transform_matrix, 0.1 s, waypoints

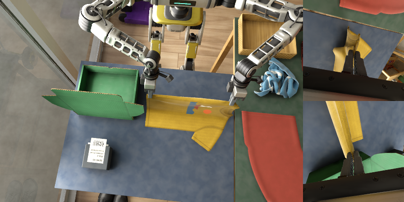R 500 -116 161, 42 0 -91, 91 -2 42, 4. L 507 267 162, 42 -1 -91, 91 -2 42, 4. Base. Camera 855 -78 1220, -29 -3 -96, -8 100 0
right matrix: 0.018 0.909 0.416 0.500 1.000 -0.019 -0.003 -0.116 0.005 0.416 -0.909 0.161; gripper: 0.004
left matrix: 0.018 0.909 0.417 0.507 1.000 -0.017 -0.006 0.267 0.001 0.417 -0.909 0.162; gripper: 0.004
base: 0.000 0.000 0.000

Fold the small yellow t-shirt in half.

right matrix: 0.019 0.938 0.346 0.455 1.000 -0.019 -0.003 -0.116 0.003 0.346 -0.938 0.133; gripper: 0.005
left matrix: 0.018 0.938 0.347 0.463 1.000 -0.017 -0.004 0.268 0.002 0.347 -0.938 0.133; gripper: 0.000
base: 0.000 0.000 0.001
